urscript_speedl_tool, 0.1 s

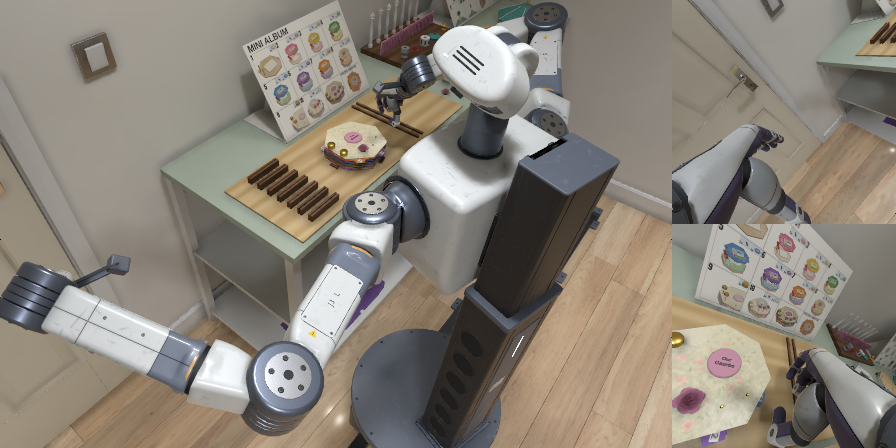R 158 827 1212, 0 100 0, -40 0 91, 26, tips 16 18 107, 16 75 108, 7 43 74, -10 40 65, -22 39 60. L -410 702 449, 0 100 0, 58 0 -81, 96, tips 15 12 123, 21 -106 124, 4 -106 125, -13 -107 122, -28 -104 102. Base. Camera 925, 1 72 69, 100 -1 0

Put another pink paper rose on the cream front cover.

speedl(in_tool([-0.212, 0.115, 0.016, 0.01, 0.00, 0.09]), a=5) # right
rq_move(185) # right
set_thumb([0.000, 0.000, 0.000]) # right
set_index([0.000, 0.000, 0.000]) # right
set_middle([0.000, 0.000, 0.000]) # right
set_ring([0.000, 0.000, 0.000]) # right
set_little([0.000, 0.000, 0.000]) # right
speedl(in_tool([0.000, 0.000, 0.000, 0.00, 0.00, 0.00]), a=5) # left
rq_move(0) # left
set_thumb([0.000, 0.000, 0.000]) # left
set_index([0.000, 0.000, 0.000]) # left
set_middle([0.000, 0.000, 0.000]) # left
set_ring([0.000, 0.000, 0.000]) # left
set_little([0.000, 0.000, 0.000]) # left
set_base([0.000, 0.000, 0.00])
